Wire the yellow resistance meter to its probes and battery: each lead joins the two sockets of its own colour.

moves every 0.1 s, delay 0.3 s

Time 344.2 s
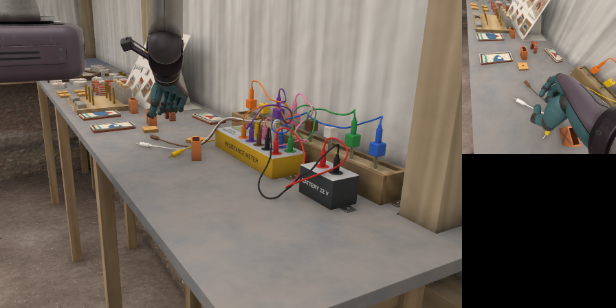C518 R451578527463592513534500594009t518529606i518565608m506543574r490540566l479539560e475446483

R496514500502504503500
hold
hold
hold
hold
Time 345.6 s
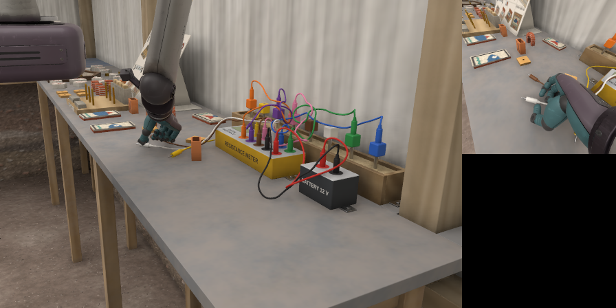C518 R447591529455587522544500590009t518529606i518565608m506543574r490540566l479539560e481462486

R492516505501495500500
R496512502500497500500
hold
hold
hold
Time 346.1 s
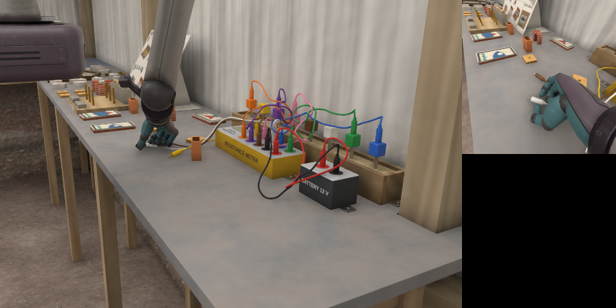C518 R444596532454587519538500593009t518530606i518564607m506543574r490540566l479539560e481468489

hold
Rt499500501
Rt499505501i500496501
hold
Ri500495500
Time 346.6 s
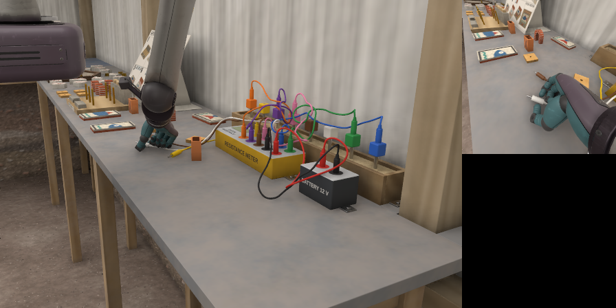C518 R444596532454587519537500593009t518529606i518564607m506543574r490540566l479539560e481468489

Ri501495500
Rt499502500i501495500
Ri501495500
Rt499502498i500496498r500500499
Rt500512494i502489494m500500497r500500497l500500498
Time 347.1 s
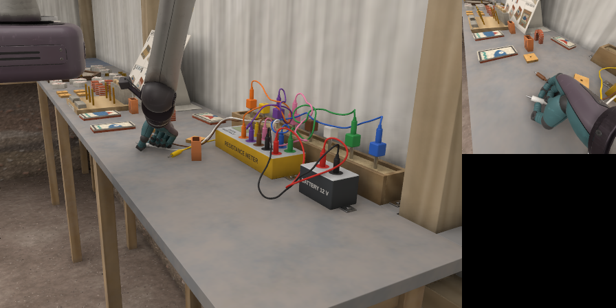C518 R444596532454587519537500593002t519534606i519558608m506543574r490540566l479539560e481468489

Rt502519488i504482488
Rt502520488i504482488m500500497r500500497l501500497
R500499498i503482488m500500497r500500497
R500493498m500500497r500500497l501500498
R500485498499500498500t502520488m500500497r500500497l500500498e493484502
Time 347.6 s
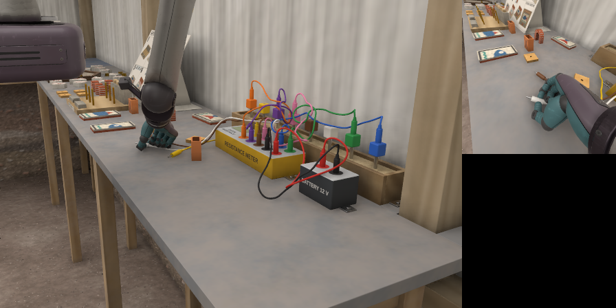C518 R444596532454587519537500593000t519535605i519556607m506543571r490540563l479540557e481468489

R500476499498500495500t501518490i503483489m500500497r500500497l500500498e483470508
R499473499497500492500t501513493i503487492m500500497l500500498e476464512
R499480499t500509495i501491495m500500497r500501497l500501498e481472509
R499489499498500496500t501509496m500500497l500501498e488485505
Rm500501498l500501498e495495502
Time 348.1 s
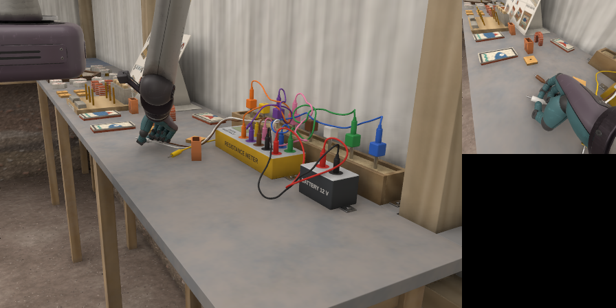C518 R444589532459590517537500593000t518535606i519556607m506543566r490540559l479540554e477460491

Rr499501499
hold
hold
R499501499m500501499r500502499l500501499
R499508499502500502500
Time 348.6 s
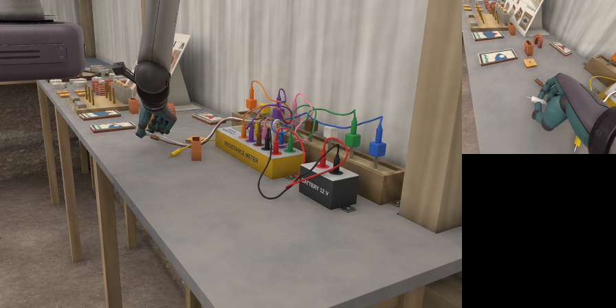C518 R444587532461591515537500593000t518535606i519556607m506544563r490541557l478541552e474456492

R500515499503500505500
R500520498503500506500
R500520498503500506500
R499514499502500505500
hold
hold
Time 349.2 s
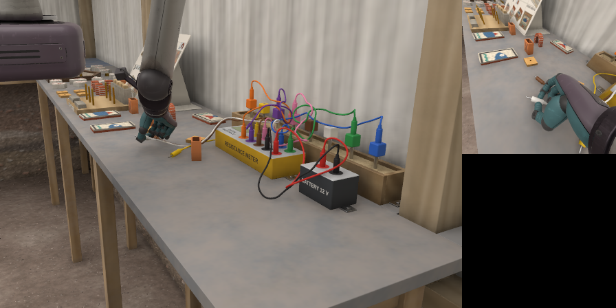C518 R444592532456588518537500593001t518535606i519556607m506545562r490543556l478542551e479464490

hold
hold
Rt501505498i501496498
Rt501500500i500499500
Rt500498500i500502500
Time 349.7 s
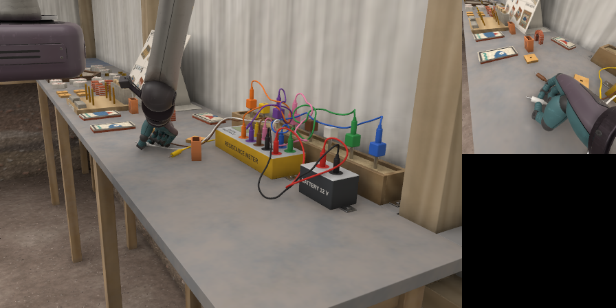C518 R444595532453586519537500593001t518535606i519556607m506545562r490543556l478542551e481467489

Rt500496501i500504500
Rt499493501i499508499m500499503r500499502l500499501
Rm500499506r500497503l501497503
Rt499499499i499504500m500500507r500498506l500499504
Rm500500506r500499504l500499503
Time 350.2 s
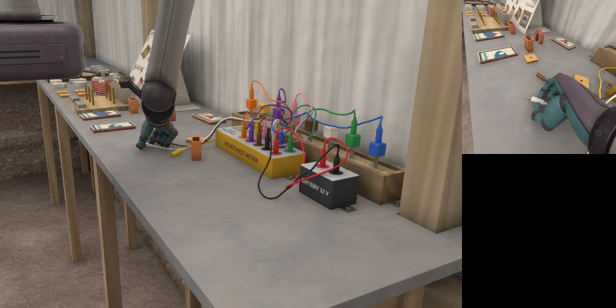C518 R444595532453586519537500593006t518531607i518559608m506545562r490543556l478542551e481467489

Rt500502499m500500505r500500503l501499505
Rm500499504r500500502
R500493498m500500502r500500502l501500504
R500482498499500499500m500500502r500500502l500500502
R502473495498496495500r500500502
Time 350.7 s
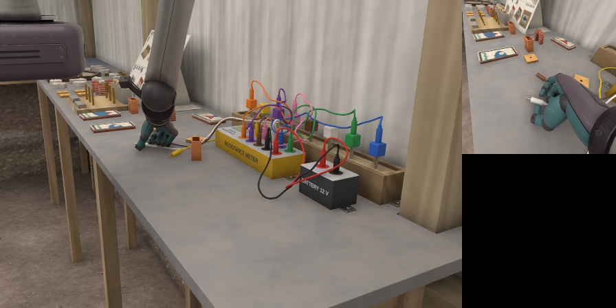C518 R444595532453586519537500593010t517529606i517565608m506544572r490540563l479539557e481467489

R505470489495488487500r500500502
R508474483494480479500
R509480479494475474500
R510486478495473472500
R511489478497472472500
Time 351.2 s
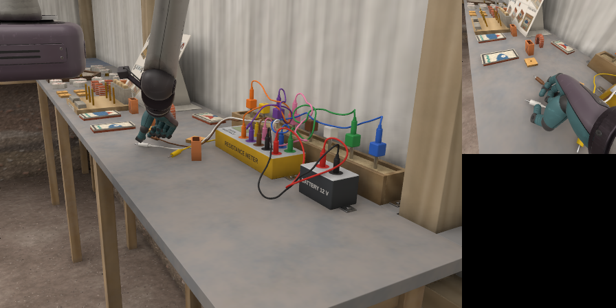C518 R445587530460591513530500595010t518529606i517565608m506544574r490540565l479539559e475454489

R513492479500471473500
R515495479502470474500
R518499480504468476500
R521503481506467478500
R522505481507466480500
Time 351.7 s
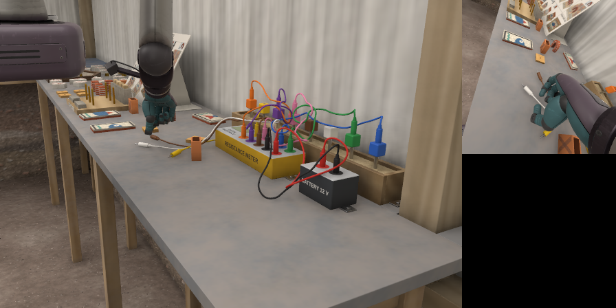C518 R452582520499600500487500599010t518529606i517565608m506544574r490540566l479539559e461443495

R523507482509466482500
R521509484509469484500e511520505
R517514486508474488500e512525506
R511514490506482492500
hold
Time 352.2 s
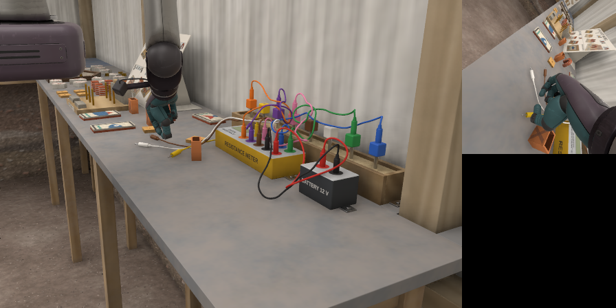C518 R462584514524596517443500582010t518529606i517565608m506544574r490540566l479539559e462448497

hold
hold
hold
R503507501500501500500
R505514504500502500500
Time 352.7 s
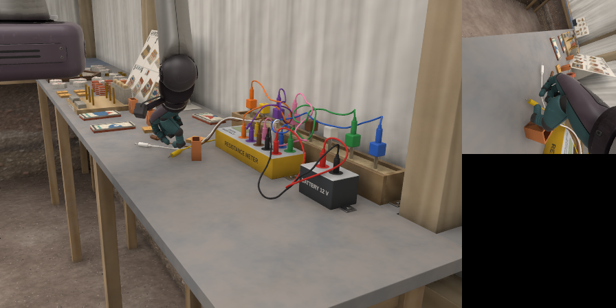C518 R465588512527593526430500572010t518529606i517565608m506544574r490540566l479539559e465453499

R506519504
R504518503
R502513501
hold
hold
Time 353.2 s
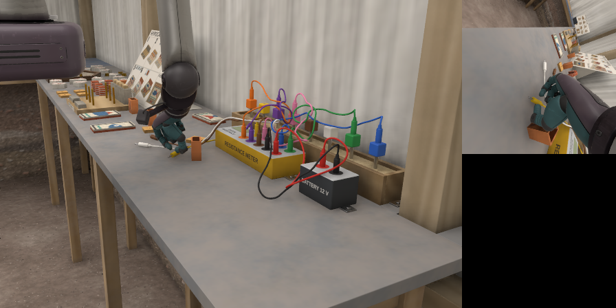C518 R467593513528593525432500573010t518529606i517565608m506544574r490540566l479539559e466458500

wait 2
Rt500505500i501495500
hold
Ri501495500
Ri500495500
Rt500501500i500495500
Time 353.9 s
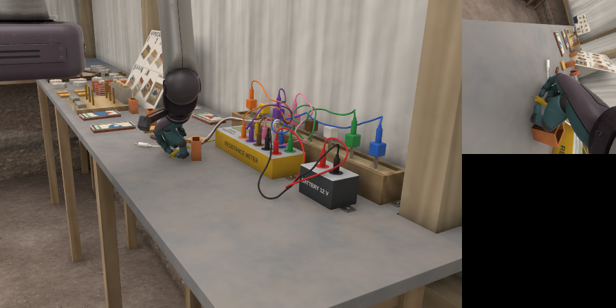C518 R467595514528593525432500573005t518533606i518561608m506544574r490540566l479539559e467460500

Rt500498500i500499500
Rt501503497i501496497m500500499r500500499l500500499
Rt501509495i502492495m500500497r500500497l501500497
Rt501513493i502489493
Rt501511495m500500497r500500497l501501497
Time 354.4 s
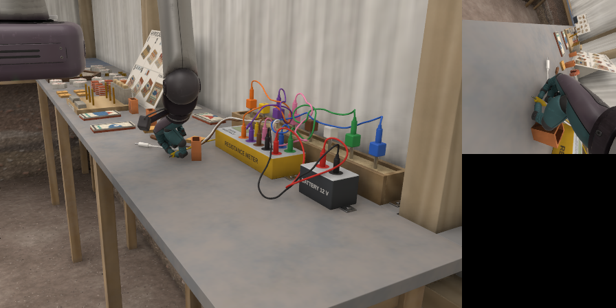C518 R467595514528593525432500573003t517533607i518558608m506544574r490540566l479539559e467460500

R496498497500501502500t501510496i502489494m500500497r500500497l501501497
R490496493498501503500t500505499i501493497m500500497
R482495490495502506500t500503499i501494497m500500497r500500497l500500498
R476496489491502510500i501494497m500500497l500500498
R474498490490503512500t500504498m500500497r500501497l500500498
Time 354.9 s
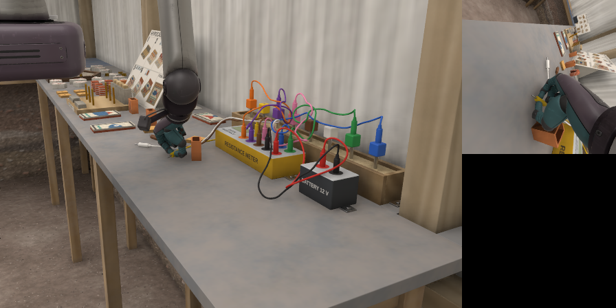C518 R467595513527593525432500573000t518536605i518557607m507544570r490540561l479540555e467460500

R475502490492502510500m500500497l500501498
R481503491495502506500
Rm500501498r499501499
R495501496499500501500
Rm500501498r500501499l500501499
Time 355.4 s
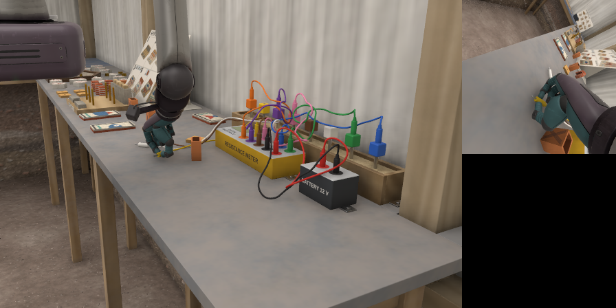C518 R456595509515598513435500576000t518535605i518557608m507544565r490541557l479540552e465458500

hold
hold
Rt500503499i501495498r500501499
Rt500501499i500498499r499500500
Rt500499500i500501500r500500501
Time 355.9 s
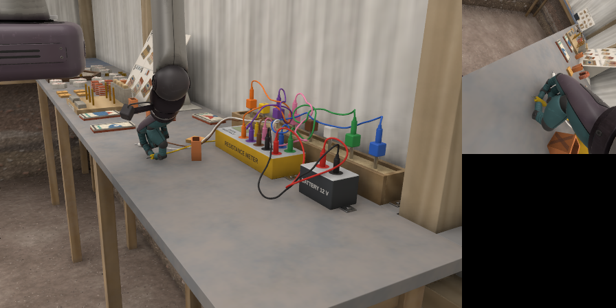C518 R455595508514598512435500576001t518535605i518557608m507545562r490542556l478542551e465458500

Rt500497500i500503500r500499501
Rt500494500i500505499
Rt500493501i499507499m500499505r500498503l500499501
Rt500497501i499505500m500499506r500499506l500498505
Rt500500501m500500506
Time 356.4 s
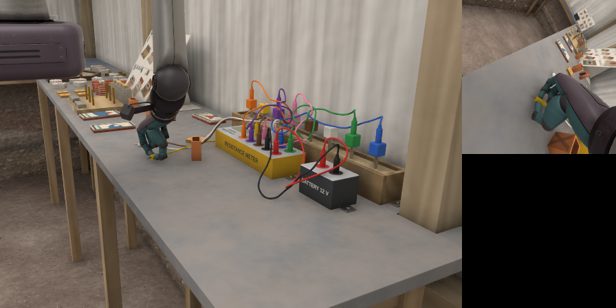C518 R455595508514598512435500576006t518532605i518560608m507545562r490542557l478542551e465458500

R500499499499500501500m500500506r500500504
R500500500494499508500m500500505l501499504
R502500502488498515500m500499504r500500502e499499500
R503500503483497521500r500500502
R504500502479496523500m500500502r500500502l500500501
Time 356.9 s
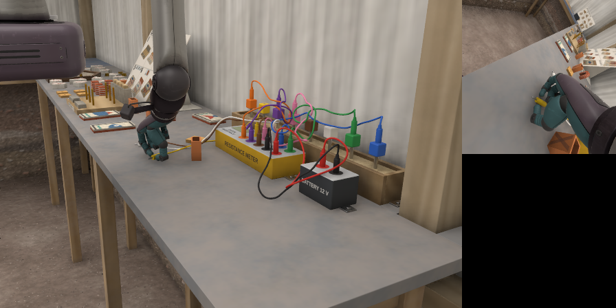C518 R455595508512599511434500575011t518529607i517565608m507544572r490540563l478539556e465458500

R504501501477496524500l500500501
R504501500476496524500
R503502499477496522500
R503502498479497519500
R501502498486498513500
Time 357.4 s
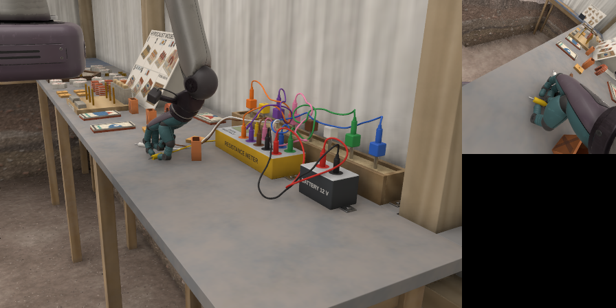C518 R455595509481597483431499572010t518529607i517565608m507544574r490540566l479539559e463463504

R500501498492499507500
Ri500499500
R499501498
Rm499500500
hold
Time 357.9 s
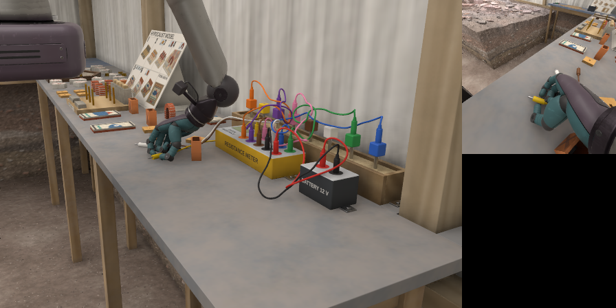C518 R456595508465587464428500570010t518530606i517565608m507544574r490540566l479539559e462472507

Rt500504500i501495500
hold
Rt500504500
Ri500495500
Rt499502500
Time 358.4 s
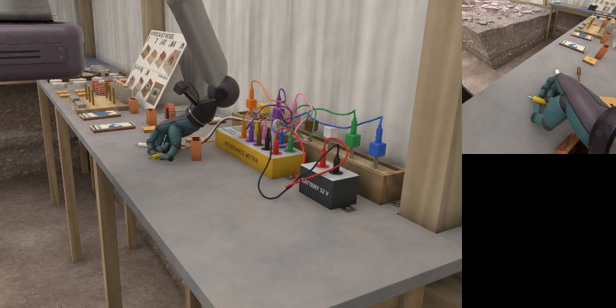C518 R456596508465586464428500570004t518533606i519561608m506544574r490540566l479539559e462472507

Rt499498500i500495500
Rt500505497i501494497m500500499r500500499l500501499
Rt501513492i502488492m501500497r500500497l501500498
Rt503520488i504484488l501500497
Rt502517491i503486491m500500497r500500497l501500497
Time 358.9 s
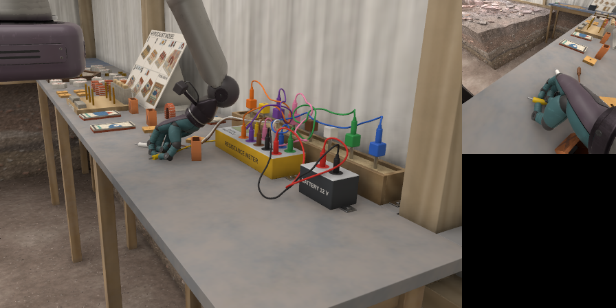C518 R456596508465586464428500570002t518533606i519557607m506543574r490540566l479539559e461472507

R499496499501500500500t502515493i503487493m500500497r500500497
R499489499t501512494i502488494m500500497r500500497l500500498
R499481499503500498500i502489494m500500497r500500497l500500498
R499474499505500495500t500508496i501492496m500500497r500500497l500501498
R499476499506500494500i498492495m500500497l500501498
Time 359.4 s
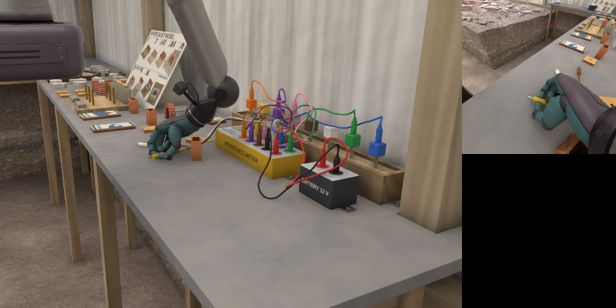C518 R456595508465587464428500570000t518536606i519556607m507544569r491540561l479539555e462471507

R499484499t502508495m500500497r499501498l500501498
hold
R500497499501500499500
Rm500501499r500501499l500501499
hold
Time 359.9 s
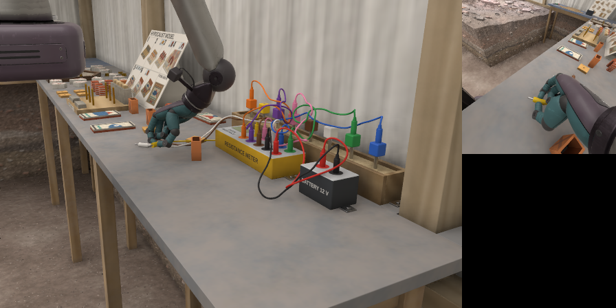C518 R456587508470590469428500570000t518535606i519556607m507544564r490541557l479540552e459462506

R500497499
R503487500504501496500t501509496r500502499
R507473503508503492500
R513455510513505487500
R518442516516505484500
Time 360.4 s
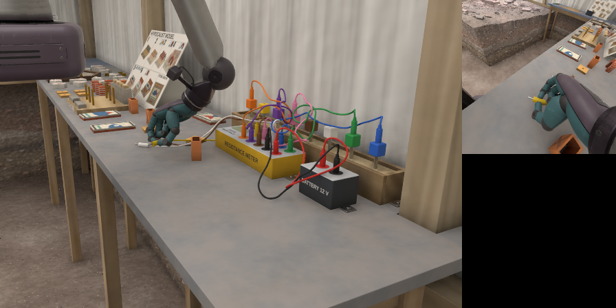C518 R456585508472592472429500570000t518535606i519556607m507545563r490542556l478541551e459460505

R521434523517505483500
R523432528516505483500
R524431531515506483500
R525432533515506483500
R529435534516506481500
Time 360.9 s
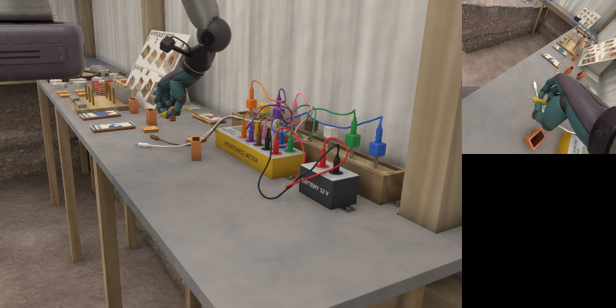C518 R464564516490599492434499575000t518535606i519556607m507545563r490543556l478541551e452435495

R535441535517506480500
R545453537518507477500
R554466538520508474500
R562480537520509472500t502510495i502491496
R567491535520509471500t502512493i502489494e515513510
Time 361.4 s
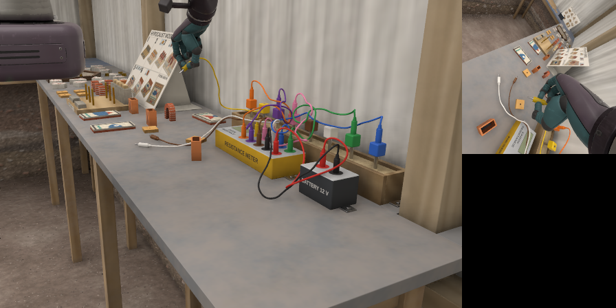C518 R478539532517597515440498580000t518535606i519556607m507545563r490543556l478541551e441418482

R570501531519509470500t502514492i502488492e519524522
R571509528518510469500t502516491i502486491e521535531
R570520521517510470500t502518489i501484489e525547538
R566532513516510472500t503520488i502482488
R550548505513508476500
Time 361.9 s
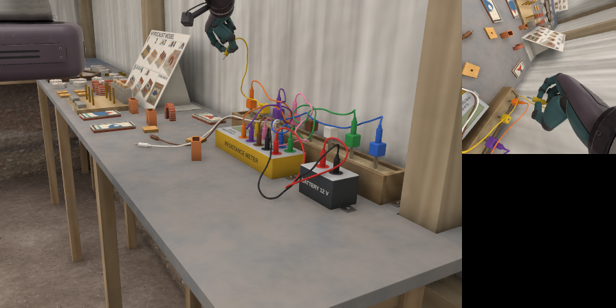C518 R509535550559572536451497587000t518536606i520556607m507545563r490543556l478541551e446423486

R532559499510506480500
R513558496507503485500i504483488
R502549495504502490500
R498531496t503517489i504484489m500501499l500501500
Rt502513493i502488493r500501499l500501499
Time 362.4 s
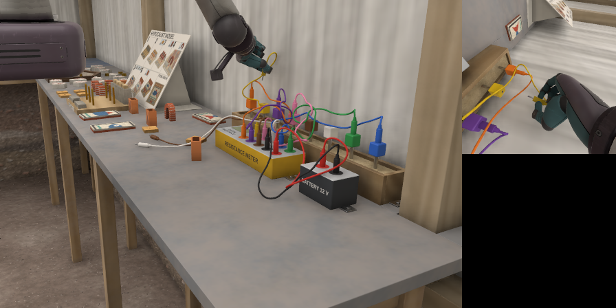C518 R526551553579547539458496590000t518536606i519556607m507545563r490543556l478541551e457448501

Rt502509495i502492495m500501498
Rt501508496i501492496m500500499
Rt500510495i499490495
Rm500499501r499499500
hold
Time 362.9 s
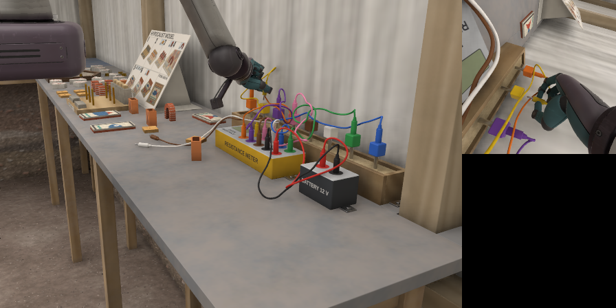C518 R526559552581543539458497591000t519535606i520556608m507546561r490544555l478542550e458456504

hold
hold
hold
hold
R495498497501500498500
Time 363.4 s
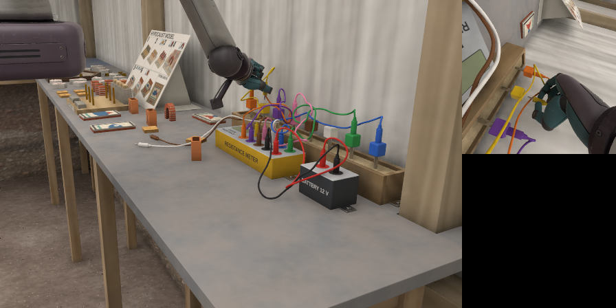C518 R526559552581543539458497591000t518535606i518556608m507545562r489543555l478542550e458456504

R491498495501500496500
R488500494501499495500
R490503495500499496500
R495506497
R502506501500500499500
R507504503
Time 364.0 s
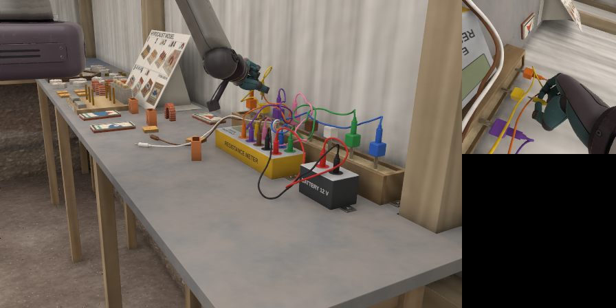C518 R523559551583539540457498590000t518535606i519556608m507545562r489543555l478542550e457456505

R510502504
hold
R504499501
hold
hold
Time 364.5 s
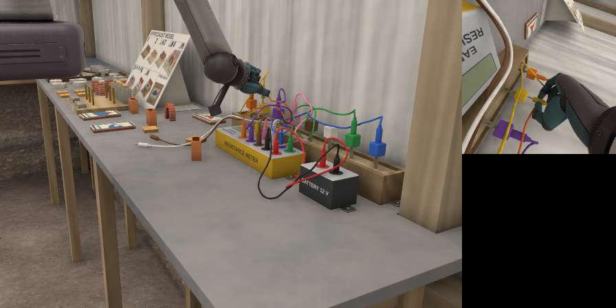C518 R525561552583539540457498590000t518535606i519556608m507545562r489543555l478542550e458459506

hold
R500499498501500499500
R500500498502500499500
R500504498
R500507498
R500507498
hold
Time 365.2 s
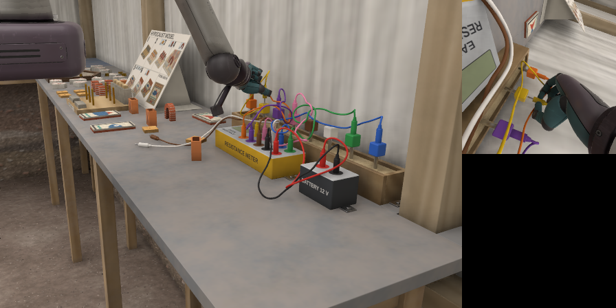C518 R526561552583538540458498590000t518535606i519556608m507545562r489543555l478542550e458460506

Rt502512494i503488493l500500501
Rt502514493i503486492
Rt502516491i503484490
Rt503518490i504483489
R499504498t504523485i505479484
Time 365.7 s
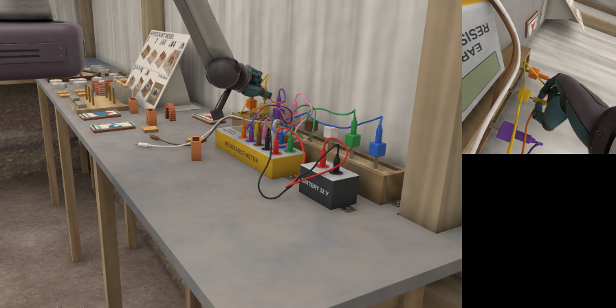C518 R526563552583537541457497590000t517536606i518556608m507545562r489543555l477542551e459461506

R499508497i505478484
R500512496
R500514496
R500515495
R500516494
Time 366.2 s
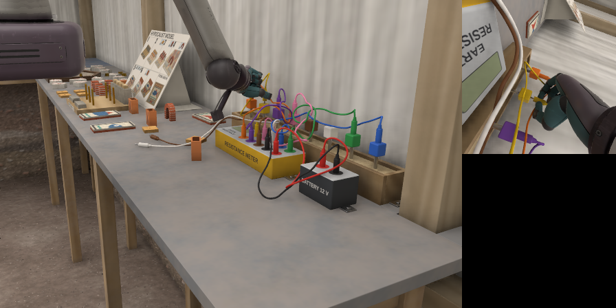C518 R526564552584537541457497590000t517537606i519556608m507545562r489543555l477542551e459463506

R500516494499501500500
hold
R500508496
R499503498
R499501499
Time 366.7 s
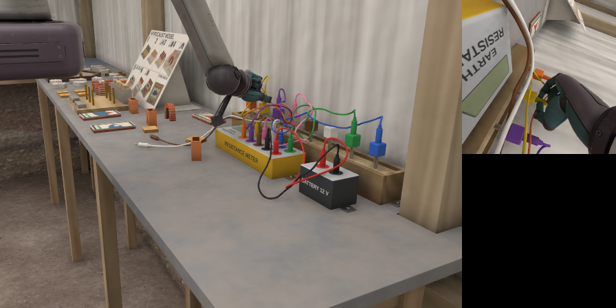C518 R526566552584536541458496590000t515537605i518557608m507545562r489543555l477542551e460465506

R499500499
R499501499
hold
hold
Rt505520487i505480486m500500501r500500501l501499501
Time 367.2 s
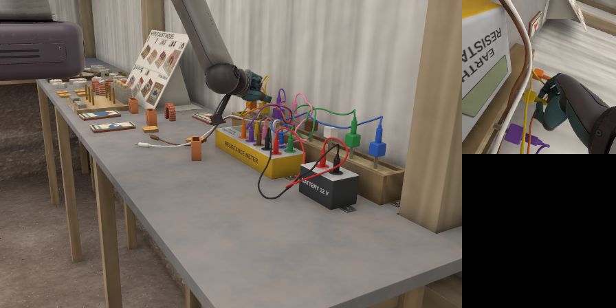C518 R526566552584537540458497591000t516537606i518556608m507545562r489543555l477542551e460464506

R497501497t503510494i502490493m500499505r500499502
R490495494499500501500t502497499i500503498m500498508r501498506l502497505
R481487490498500503500t502493502i499508500m500500506r501498509l501498504
R472471487494500510500t501492502i499508500m500500504l500499503
R468456486490502518500t500494502m500500502l500500502
R466454487487506525500t500498500i500502500m500500504r500500502
R463461487487511529500l500500502
